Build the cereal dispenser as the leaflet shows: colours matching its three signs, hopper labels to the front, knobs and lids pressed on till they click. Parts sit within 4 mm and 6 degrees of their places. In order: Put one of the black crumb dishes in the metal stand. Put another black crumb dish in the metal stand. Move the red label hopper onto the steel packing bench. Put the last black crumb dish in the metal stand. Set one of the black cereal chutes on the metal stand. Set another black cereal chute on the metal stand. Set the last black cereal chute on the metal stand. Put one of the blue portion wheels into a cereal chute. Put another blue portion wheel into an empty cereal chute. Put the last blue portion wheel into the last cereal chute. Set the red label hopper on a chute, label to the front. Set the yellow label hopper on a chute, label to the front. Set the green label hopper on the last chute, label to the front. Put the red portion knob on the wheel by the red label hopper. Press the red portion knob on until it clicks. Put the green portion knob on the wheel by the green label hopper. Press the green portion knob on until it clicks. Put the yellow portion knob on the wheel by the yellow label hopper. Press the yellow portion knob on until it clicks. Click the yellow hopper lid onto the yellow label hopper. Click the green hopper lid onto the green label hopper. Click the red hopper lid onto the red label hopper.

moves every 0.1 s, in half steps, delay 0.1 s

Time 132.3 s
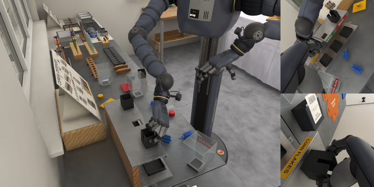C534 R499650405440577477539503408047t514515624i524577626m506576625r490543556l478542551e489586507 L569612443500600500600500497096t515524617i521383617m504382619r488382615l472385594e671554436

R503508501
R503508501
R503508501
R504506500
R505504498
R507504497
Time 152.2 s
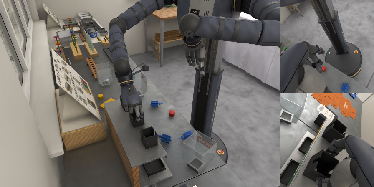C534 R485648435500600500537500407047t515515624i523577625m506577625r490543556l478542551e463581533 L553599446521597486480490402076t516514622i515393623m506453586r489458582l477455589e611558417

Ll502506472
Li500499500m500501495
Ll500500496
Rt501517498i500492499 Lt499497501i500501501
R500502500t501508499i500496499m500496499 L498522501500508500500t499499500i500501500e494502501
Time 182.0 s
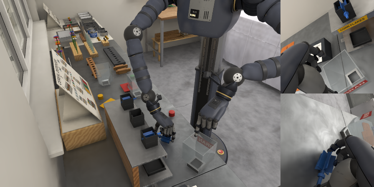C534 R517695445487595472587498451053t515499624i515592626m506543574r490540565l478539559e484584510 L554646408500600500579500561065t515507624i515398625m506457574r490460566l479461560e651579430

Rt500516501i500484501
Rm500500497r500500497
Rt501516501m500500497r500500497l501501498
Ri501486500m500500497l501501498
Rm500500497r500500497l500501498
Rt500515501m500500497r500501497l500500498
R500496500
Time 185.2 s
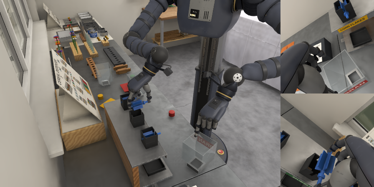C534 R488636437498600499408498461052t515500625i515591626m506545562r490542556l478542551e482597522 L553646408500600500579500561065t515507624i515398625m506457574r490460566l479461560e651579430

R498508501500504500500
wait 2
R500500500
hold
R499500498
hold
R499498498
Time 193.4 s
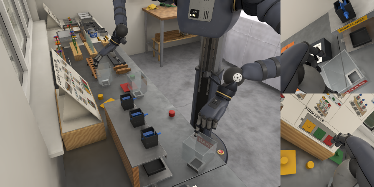C534 R439641548499600500406499467096t515474615i521619616m504620617r488620613l472617592e465542619 L553646408500600500579500561065t515507624i515398625m506457574r490460566l479461560e652579430

R449506614500502500500
R449512614500502500500
R451518613
R454530605500502500500
R460544589
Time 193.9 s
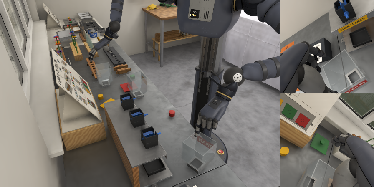C534 R425645578500600500405499468096t515475615i521619616m504620617r488620613l472617592e471529623 L554646408500600500579500561065t515507624i515398625m506457574r490460566l479461560e652579430

R477556553
R491556519
R498536501
hold
hold
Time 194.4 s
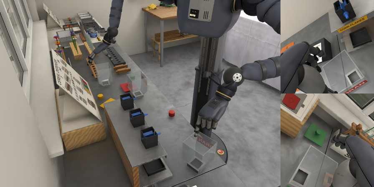C534 R422656585500600500405500469096t515475615i521619616m504620617r488620613l472617592e469538623 L553646408500600500579500561065t515507624i515398625m506457574r490460566l479461560e651579430

hold
hold
hold
R522496486502486499500 L479494511498516501500t500491500i500508500
R548488470502470499500 L458486525494532501500t500487500i500511500
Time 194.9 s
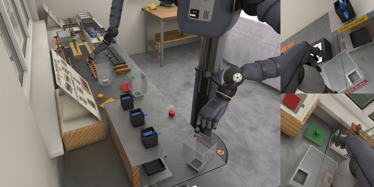C534 R424655584500600500406500465096t515475615i521619616m504620617r488620613l472617592e469537623 L552645409500600499582501558062t515505624i515401626m506457574r490460566l479461560e651579429

R567484458500456500500 L445480533490546502500t500488500i500511500
R577482451499446498500 L437476536489554500500t500489500i500511500
R581482450499442498500 L434476538489558500500t500488500i500512500
R579482450499442498500 L434476538487560501500t500488500i500511500
R577482451499442498500 L434478538487560499500t500489500i500512500
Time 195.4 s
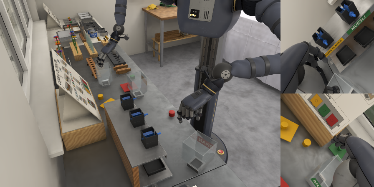C534 R444650572500600500433500426096t515475615i521619616m504620617r488620613l472617592e473533626 L535639418497599490599505512032t515485625i515420625m506457574r490460566l479461560e640579425

R576482449499442498500 L435478537486560497500t500491500i500511500
R576484449500442500500 L435478537488560497500t500493500i500505500
R577484451500442500500 L437478536487558495500t500498500i500504500
R577486451499442498500 L435478537485558496500
R575488452499442498500 L438480538484560494500t501496499i501508499m500500499r500500499l500500499e418482492
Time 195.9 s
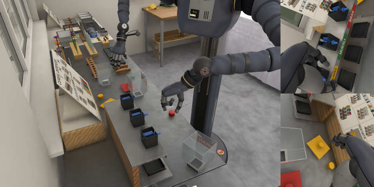C534 R464646559500600500481500402096t515475615i521619616m504620617r488620613l472617592e473532627 L518634428492598480591499458019t515477625i515430626m506457574r490460566l479461560e621576421

R571492454499444498500 L440482537484558494500t500498500i500501500m500499500l501500500e413480496
R570498454499444498500 L439484535483556492500
R562514458499446498500 L440488533483556492500m500500501l500500501
R554530463500450500500 L442494532483556490500
R532546477500468500500 L448510531483554490500
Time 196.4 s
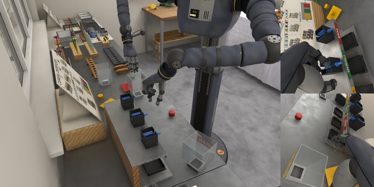C534 R482648548500600500532500405096t515475615i521619616m504620617r488620613l472617592e465539619 L501630437487595471557483419017t515475625i515431626m506457574r490460566l479461560e597572422

R514552492 L456524528485550491500
R504536498 L471542519491534493500
R503514501500500500500 L488552507495516498500
L502540499
hold
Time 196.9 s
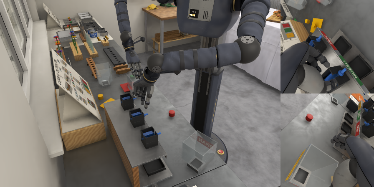C534 R483656547500600500537500407096t515475615i521619616m504620617r488620613l472617592e464547618 L494640441483593468533474409017t515475625i515431626m506457574r490460566l478461560e585575428

L502502499
hold
hold
hold
L502530495501496497500t500494500i500506500
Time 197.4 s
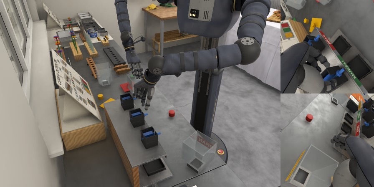C534 R483656547500600500537500407096t515475615i521619616m504620617r488620613l472617592e464547618 L494640441483593467533474409017t515475625i515431626m506457574r490460566l478461560e585576428

L505558491501492493500
L505556496t500494500i500506500e490518513
L500534500t500495500i500506500
R500500500 L498516501t500495500i500506500
Lt500495500i501506500
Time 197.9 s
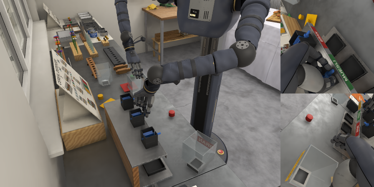C534 R483656547500600500537500407096t515475615i521619616m504620617r488620613l472617592e464547618 L495651440487594467535474410004t515467625i515440626m506457574r490460566l478461560e583580431

Lt500495500i501507500
Lt500495500i501506500
Lt500494499i501506499
Lt500494498i501507497l501500499
Lt501489496i502512495m500500497r500500498l501500497
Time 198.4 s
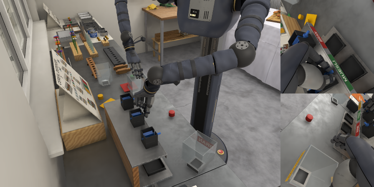C534 R483656547500600500537500407096t515475615i521619616m504620617r488620613l472617592e464547618 L495651440487594467535474410000t515463625i516445626m506457574r490460566l479461560e583580431

Lt501485494i502516493r500500497
Lm500500497r500500497l501500497
Lt502485494m500500497r500500497l501500497
Lm500500497r500500497
L500498500t502485495m500500497r500500497l500500498
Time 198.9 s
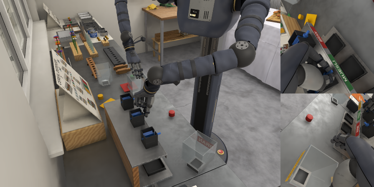C534 R483656547500600500537500407096t515475615i521619616m504620617r488620613l472617592e464547618 L495651440487594467535474410000t515462624i516446626m506457569r490460561l479461555e583580431

L500484500m500500497r500500497l500500498
L500468500
L502458499504498505500m500500497r500499498l500499498
L502458499508498508500
L503460497511500510500m500500497r500499498
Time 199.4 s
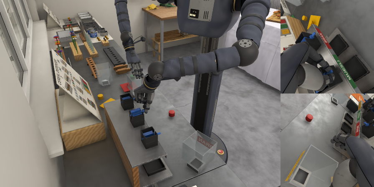C534 R483656547500600500537500407096t515475615i521619616m504620617r488620613l472617592e464547618 L495643440485594470537477410000t515462624i516446626m506456565r490459558l479460552e585577428

L503462497514502511500
L504464498516502513500m500499498r500499499l500499499
L502470499519500514500
L502490499517500514500
L502510499515500513500r499499499l500499499
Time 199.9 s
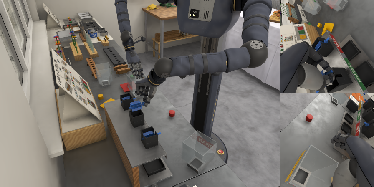C534 R483656547500600500537500407096t515475615i521619616m504620617r488620613l472617592e464547618 L495636440473595484538495408000t515462624i516446626m506455563r490459557l478459551e592579427

L502514499
hold
hold
hold
L500506500502496499500
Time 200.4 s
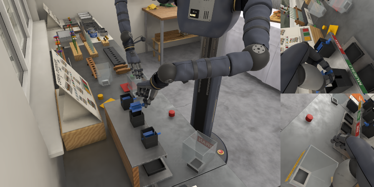C534 R483656547500600500537500407096t515475615i521619616m504620617r488620613l472617592e464547618 L495637440470595487538500407000t515462624i516446626m506455563r490458556l478458551e593582427

L500514500502494499500e500500500
L500518500
L500518500500498500500
L500522500
L500524500
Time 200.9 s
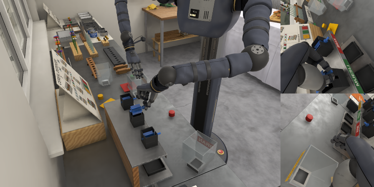C534 R483656547500600500537500407096t515475615i521619616m504620617r488620613l472617592e464547618 L495642440471595487541500409000t515462624i516446626m506455563r490458556l478458551e593583428

L500524500
L501522502
L500522500
L500524500
L500524500
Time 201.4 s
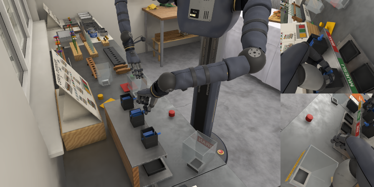C534 R483656547500600500537500407096t515475615i521619616m504620617r488620613l472617592e464547618 L495649440471595487541500409000t515462624i516446626m506455563r490458556l478458551e592586430

L500520500
L500512500
hold
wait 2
L503498501t501492498i501507498
Lt499500500i500501500
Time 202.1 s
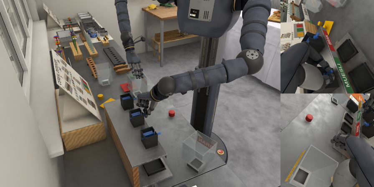C534 R483656547500600500537500407096t515475615i521619616m504620617r488620613l472617592e464547618 L495651440471595487541500409000t515462624i516446626m506455563r490458556l478458551e592588431

L500498500t500501500i500499500
Lt500503500i500498500
Lt501503499i500497499
L500496500t501508499i499491499m500500502r500501502l500501501
L500474500t500508500i499490500m500501505r500502506l501503503
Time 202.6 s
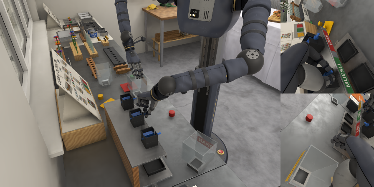C534 R483656547500600500537500407096t515475615i521619616m504620617r488620613l472617592e464547618 L495651440471595487541500409002t515466624i516443625m506455563r490458556l478458551e592587431

L504452498t500506500i499492500m500501504r500501505l500501504
L512450493502498499500m500501507l501501503e516470478
L525460483503494497500r500500502l501501506e524476479
L546474469505490491500m500500505r500500502e539482479
L562484462507490491500r500500502e550486480
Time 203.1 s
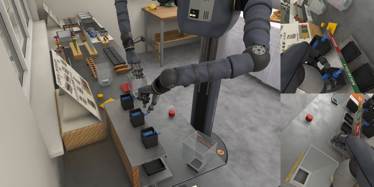C534 R483656547500600500537500407096t515475615i521619616m504620617r488620613l472617592e464547618 L499641438473595488543501410013t515473624i515433625m507457571r490459562l479461557e598582426

L564494461507490491500m500500502r500500502
L551498467506492493500r500500502
L530500483r500500502
L508500494r500500502
hold
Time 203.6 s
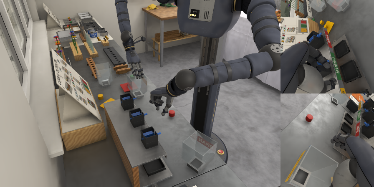C534 R484656547500600500537500407096t515475615i521619616m504620617r488620613l472617592e464547618 L512639430479597490549502413013t515473624i515433625m507457574r490460565l479461559e607580423

hold
hold
hold
L502500499
hold
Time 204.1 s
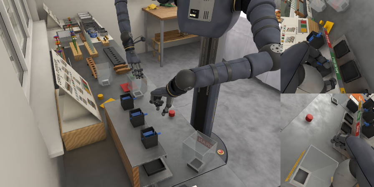C534 R483656547500600500537500407096t515475615i521619616m504620617r488620613l472617592e464547618 L511640430479597490549502413013t515473624i515433625m507457574r490460566l479461559e607580423

hold
hold
Lt500502501i500497500m500499501
L502500499t499516503i500480500m499497510r500501505l500500501
Lt498538498i500462495m497473535r498491529l500500516
Lt498552488i501447485m497436539r495455548l497480540
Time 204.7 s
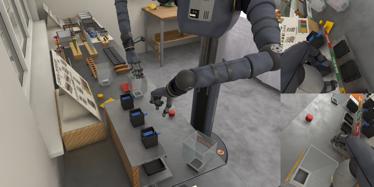C534 R483656547500600500537500407096t515475615i521619616m504620617r488620613l472617592e464547618 L511640430479597490549502413041t514489626i515414625m506453588r490460575l479462563e607580423

Lt500547480i503457482m497422522r495422536l492438539
Li504474486m499442502r496424511l488417509
L500500500t502511490i505490493m501471493r502450491l493434485
Lt501504496m501488495r503478490l498470480
Lm501494497l501491490
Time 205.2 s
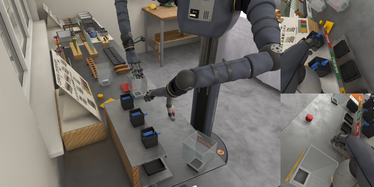C534 R483656547500600500537500407096t515475615i521619616m504620617r488620613l472617592e464547618 L511640430479597490549502413096t515536607i521370607m504372610r486372607l469378587e607580423

L514502492501498497500t500493507i501509508m500504504r501504504l503503503
L540504476502494495500t500490509i500511509m500506506r500506505l503506507
L569506457505490491500t500494506i500501500m500501500r500506505l501504505
L589506444507488491500t500496502i500501500m500502501r500506504l501504504e564488492
L599510437508486488500t500500499i500502502m500505504e567484493
